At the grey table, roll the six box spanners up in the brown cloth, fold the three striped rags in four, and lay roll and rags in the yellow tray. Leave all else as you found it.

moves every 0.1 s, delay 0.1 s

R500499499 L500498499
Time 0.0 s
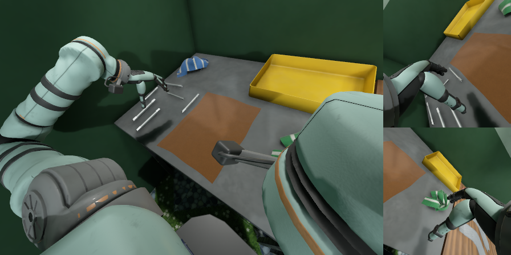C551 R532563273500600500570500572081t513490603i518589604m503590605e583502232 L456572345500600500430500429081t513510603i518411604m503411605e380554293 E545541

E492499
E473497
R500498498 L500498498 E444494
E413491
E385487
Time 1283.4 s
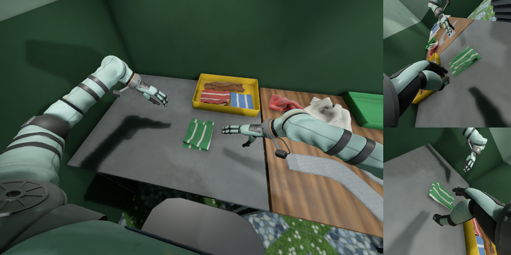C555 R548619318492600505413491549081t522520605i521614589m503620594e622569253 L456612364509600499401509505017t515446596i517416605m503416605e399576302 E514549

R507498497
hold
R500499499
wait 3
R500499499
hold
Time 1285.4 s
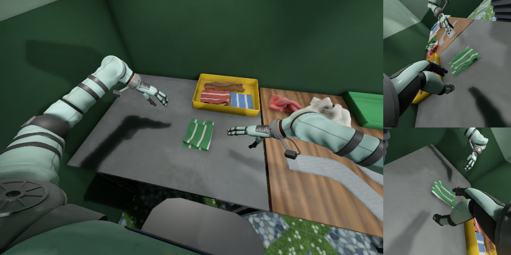C555 R551619317492600504413491548081t522520605i521614589m503620594e623569252 L456612364509600499401509505039t511466604i517414605m503414605e399576302 E514549

hold
R503498498500500499500t491482500i497466516m500464511 L505500497
R506498497m500459511 L512502495500501501500
R509497496500499499500i497471511m500465506 L520505492500502501500
R512496495499499499500i499487502 L528507489501503501500
R515496494499498499500t499498500i499495501m500502500 L533508487501504502500
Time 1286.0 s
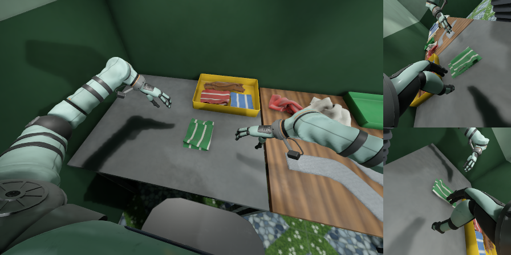C555 R553619316494600504412493547065t514505605i518582605m503582605e624568250 L462614362508600499401508506039t511466604i517414605m503414605e401577303 E514549

R517496494499498499500t500506500i500493501m500502501 L536509486500504502500
R518496494499498498500t500497500i500498501m500499501 L538510486500504502500
R517496494t500502500i500496500m500494500 L537511486500505502500
R516495494499499499500t500496500i500502500m500499500 L534511487500504501500
R516495494499498498500t500499500i500501500m500501500 L532511488501503501500
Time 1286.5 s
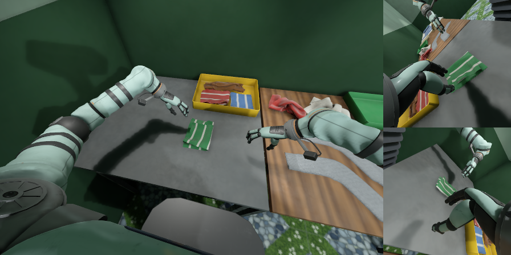C555 R565623314496600502411496545060t513504605i518574606m503579606e630569246 L484625356504600499401504515039t511466604i517414605m503414605e413587308 E514549

R516496494i500503500m500499500 L530512488501503501500
R515496494500498499500 L528513489500503500500
R515496494499498499500 L526513490500503500500
R515496494499498499500 L525513491501503501500
R514496494500498499500 L525513491501503501500
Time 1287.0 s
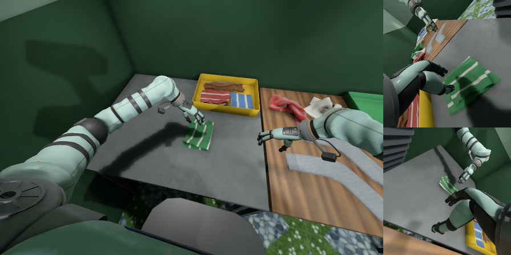C555 R574621311498600500409498542061t513503605i518577606m504577605e632566241 L501633350502600499402502521039t511466604i517414605m503414605e424592310 E514549

R515496495500499498500 L524513490500502501500
R513497495499499499500 L521513491501502501500
R511497496 L517513493
R508497497500499499500 L512512495500501500500
R506498497 L508512496
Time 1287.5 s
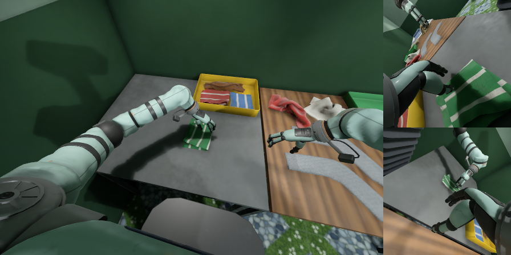C555 R583620309500600500408500539061t513503605i518577606m504577605e634563236 L514642346500600500403500525039t511466604i517414605m503414605e435597310 E514549

R504498498 L505512497
R502498498 L502511498
R501499499 L501509498
R500499499 L500507499
L499506500
